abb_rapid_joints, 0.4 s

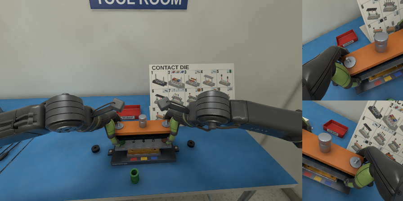R joints 92 46 -75 127 -115 81 -94, 444 -83 89, 2 29 -96, 100 0 3, 54, tips 15 12 124, 21 81 126, 4 81 125, -12 82 122, -27 83 110. L joints 95 47 -78 126 66 -79 87, 445 86 88, 2 -29 -96, -100 0 -2, 54, tips 15 -12 124, 21 -81 126, 4 -81 125, -12 -82 122, -28 -84 110. Torso joints 232. Base. Camera 112 -6 425, 86 -5 -51, -6 -100 0
T_ROB_R: MoveAbsJ [92.3,46.0,-75.3,126.6,-115.0,81.1,-93.9], vmax, fine, tool0;
T_ROB_R: g_MoveTo 54.2;
T_ROB_R: Set_thumb [15.1,12.1,124.2];
T_ROB_R: Set_index [20.6,81.4,125.6];
T_ROB_R: Set_middle [3.7,81.2,125.4];
T_ROB_R: Set_ring [-12.3,81.6,121.7];
T_ROB_R: Set_little [-27.5,83.5,109.6];
T_ROB_L: MoveAbsJ [94.7,46.9,-78.2,126.4,65.8,-79.2,86.7], vmax, fine, tool0;
T_ROB_L: g_MoveTo 54.2;
T_ROB_L: Set_thumb [15.4,-12.1,124.0];
T_ROB_L: Set_index [20.8,-81.2,125.7];
T_ROB_L: Set_middle [3.7,-81.3,125.1];
T_ROB_L: Set_ring [-12.1,-82.1,121.5];
T_ROB_L: Set_little [-27.7,-83.7,109.7];
Set_torso [232.0];
Set_base [0.0,0.0,0.0];

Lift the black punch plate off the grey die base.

T_ROB_R: MoveAbsJ [92.7,41.1,-75.9,125.3,-116.3,83.0,-90.6], vmax, fine, tool0;
T_ROB_R: Set_thumb [15.5,12.2,124.2];
T_ROB_R: Set_index [20.5,81.6,125.6];
T_ROB_R: Set_middle [3.7,81.3,125.4];
T_ROB_R: Set_ring [-12.3,81.7,121.7];
T_ROB_R: Set_little [-27.4,83.6,109.5];
T_ROB_L: MoveAbsJ [94.8,41.9,-78.5,125.1,64.4,-81.0,89.9], vmax, fine, tool0;
T_ROB_L: g_MoveTo 54.5;
T_ROB_L: Set_thumb [15.5,-12.0,124.0];
T_ROB_L: Set_index [20.5,-81.7,125.6];
T_ROB_L: Set_middle [3.7,-81.4,125.0];
T_ROB_L: Set_ring [-12.1,-82.3,121.6];
T_ROB_L: Set_little [-27.6,-83.0,109.5];
Set_base [-0.2,0.0,0.0];
